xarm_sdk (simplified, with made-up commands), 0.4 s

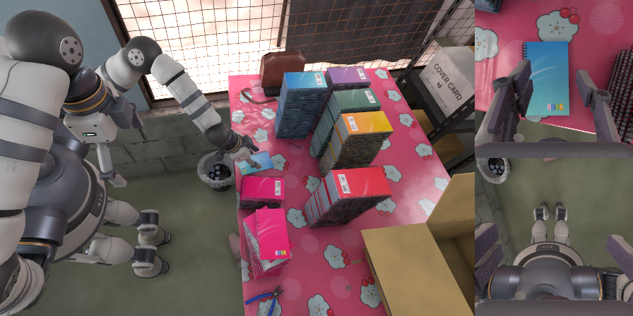R 280 -24 1168, 0 0 -100, 0 -100 0, 120. L 569 152 822, 51 13 -85, 19 -98 -3, 55. Camera 476 -285 1567, 4 51 -86, 100 -7 0
right.set_servo_cartesian([280.0, -23.5, 1167.8, -180.0, 0.0, 0.0])
right.set_gripper_position(850)
left.set_servo_cartesian([568.9, 151.7, 821.5, -178.1, -31.9, 10.1])
left.set_gripper_position(389)

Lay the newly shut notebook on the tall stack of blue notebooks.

left.set_servo_cartesian([564.3, 159.6, 812.2, -174.2, -40.2, 7.3])
left.set_gripper_position(686)
